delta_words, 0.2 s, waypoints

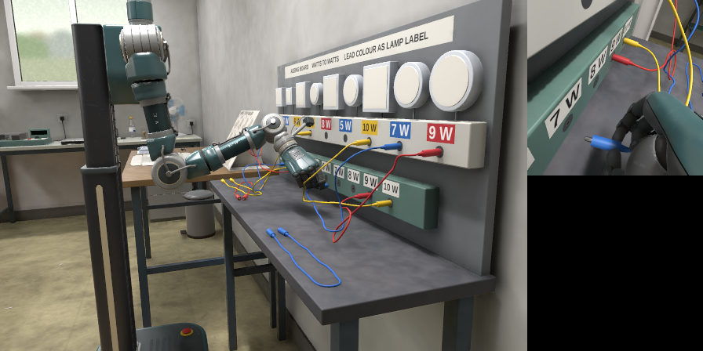R 149 236 1056, 39 91 12, 31 -1 -95, 1, tips 17 34 107, 18 56 108, 7 45 62, -10 43 55, -22 42 51. Base. Camera 1085, 0 18 98, 100 3 0

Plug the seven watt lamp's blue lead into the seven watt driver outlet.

R right 3 cw 1 close 1t501508496i501493496m500500500r500499501l501499501 B500500500
